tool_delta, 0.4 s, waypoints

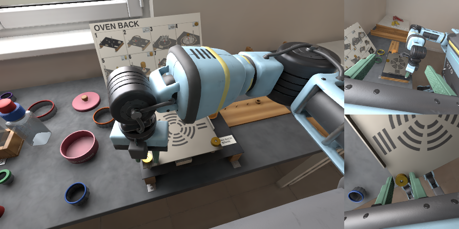R -63 384 194, 1 100 -1, 100 -1 -5, 35. L -296 70 236, 92 33 24, 25 0 -97, 110. Base. Head -14 49. Camera 1289, 0 75 66, 100 0 0

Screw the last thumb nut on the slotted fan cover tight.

R500500500500500401500 L500500500 B500500500
